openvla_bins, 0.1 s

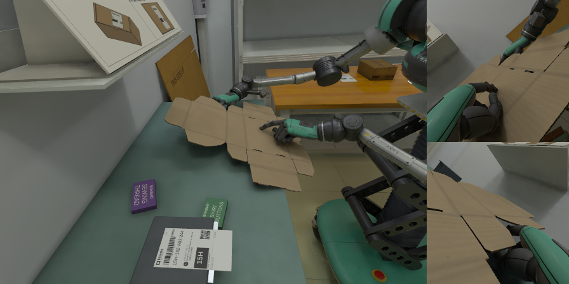R 18 -78 890, -38 92 8, -59 -18 -79, 0, tips 33 78 95, 29 109 122, 5 40 64, -10 37 58, -22 37 54. L 207 5 755, -52 61 60, 75 66 -1, 0, tips 32 -81 92, 29 -115 119, 5 -40 64, -10 -37 59, -22 -38 55. Base. Camera 1201, -7 -84 -54

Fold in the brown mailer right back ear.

128 128 128 128 128 128 0 128 128 128 128 128 128 128 128 128 128 128 128 128 128 128 129 129 128 127 134 118 0 128 129 128 128 128 128 128 128 128 128 128 128 128 128 128 128 128 128
